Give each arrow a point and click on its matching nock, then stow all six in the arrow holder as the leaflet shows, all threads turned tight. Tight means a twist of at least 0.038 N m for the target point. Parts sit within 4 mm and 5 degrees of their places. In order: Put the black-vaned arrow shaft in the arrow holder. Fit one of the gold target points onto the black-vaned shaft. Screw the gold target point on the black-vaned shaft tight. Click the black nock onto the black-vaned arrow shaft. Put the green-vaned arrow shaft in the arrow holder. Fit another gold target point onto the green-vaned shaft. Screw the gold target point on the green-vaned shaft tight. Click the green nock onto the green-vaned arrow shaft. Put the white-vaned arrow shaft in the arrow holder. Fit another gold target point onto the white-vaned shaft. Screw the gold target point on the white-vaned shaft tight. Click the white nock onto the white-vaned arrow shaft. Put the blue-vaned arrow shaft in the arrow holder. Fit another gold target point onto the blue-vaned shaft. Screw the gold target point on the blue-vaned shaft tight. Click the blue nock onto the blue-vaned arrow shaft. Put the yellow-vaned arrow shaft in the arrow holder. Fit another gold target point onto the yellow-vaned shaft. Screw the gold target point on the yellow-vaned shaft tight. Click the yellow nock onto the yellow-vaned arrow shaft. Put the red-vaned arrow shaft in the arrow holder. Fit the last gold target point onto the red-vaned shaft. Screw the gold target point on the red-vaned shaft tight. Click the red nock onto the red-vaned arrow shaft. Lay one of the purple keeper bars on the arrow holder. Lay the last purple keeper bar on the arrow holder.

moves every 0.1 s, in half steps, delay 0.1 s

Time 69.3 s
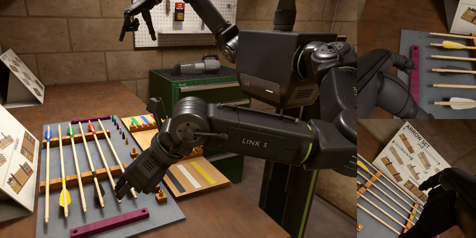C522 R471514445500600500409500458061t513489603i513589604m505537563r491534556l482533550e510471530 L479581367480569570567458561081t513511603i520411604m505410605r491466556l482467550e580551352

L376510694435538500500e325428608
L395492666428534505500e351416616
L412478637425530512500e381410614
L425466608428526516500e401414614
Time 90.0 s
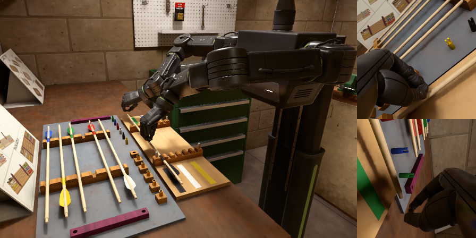C522 R442600530463576554411487457001t513529605i513548605m505537558r492535551l482534546e510531575 L476598452500600500590500543000t512463604i520457606m506456605r492465551l482466546e531528398

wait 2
L504500499
L504508499
L504518501
L504522501
L504522501
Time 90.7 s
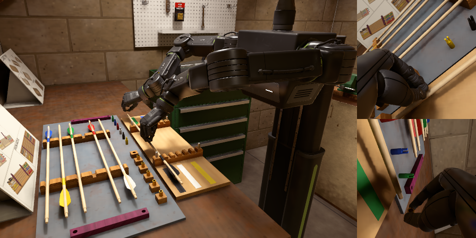C522 R442599530463576554411487457001t513529605i513548605m505537558r492535551l482534546e510531575 L476599452500600500590500543000t512463604i520457606m506456605r492465551l482466546e531529398

L504520499t501492498i499504499m499503499r500500501
L504522499
L504524499
L504526499i499504498m500505498
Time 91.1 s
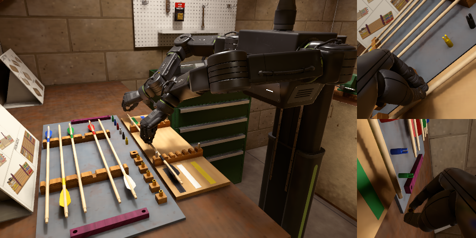C522 R442599530463576554411487457001t513529605i513548605m505537558r492535551l482534546e510531575 L476601452499600500590501543000t512463604i520457606m505455605r492465551l482466546e531530399

L504528497
hold
hold
R499506494
